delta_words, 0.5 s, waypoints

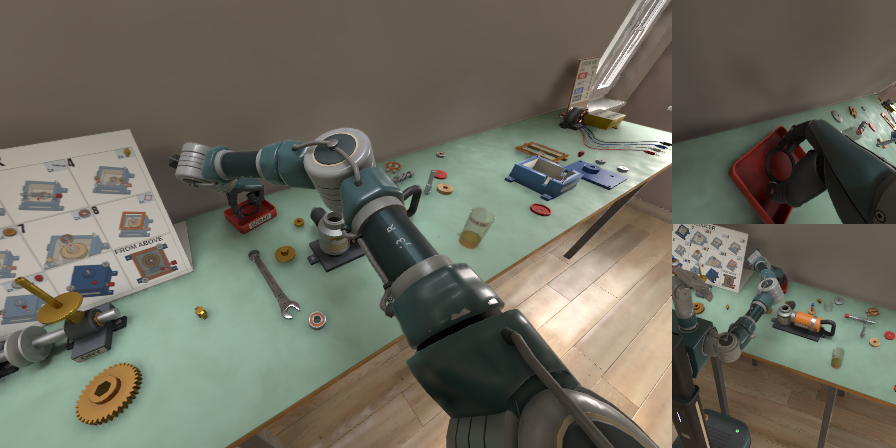R -253 438 551, -2 100 2, 42 -1 91, 52, tips 15 13 125, 24 80 126, 6 80 126, -10 41 61, -21 40 55. Base. Head -30 42. Camera 1335, 0 67 74, 100 0 0

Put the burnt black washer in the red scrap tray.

R down 16 near 1 tipaway 0 open 2t500499500i500501500m500501500r500500500l500500500 B500500500 E500500
